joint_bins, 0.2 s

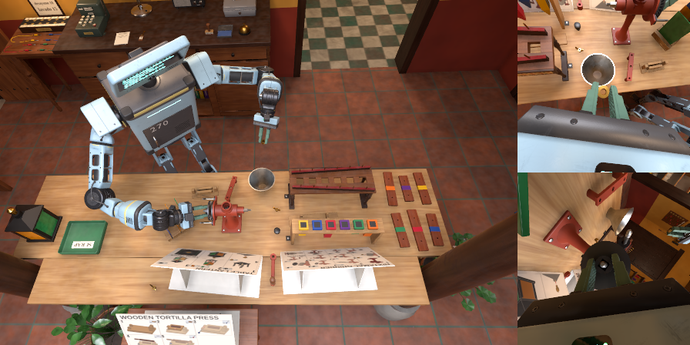R joints 65 40 -59 87 -67 46 163, 542 -86 168, 18 89 -42, -62 43 65, 30. L joints 50 65 -17 117 -90 82 -16, 455 314 291, 34 -46 -82, -81 -59 0, 19. Torso joints 479. Base. Camera 1187 -167 1454, -44 26 -86, 58 81 -5

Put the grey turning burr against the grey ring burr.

129 126 127 126 127 128 128 0 128 128 128 128 128 128 128 1 128 128 128 128
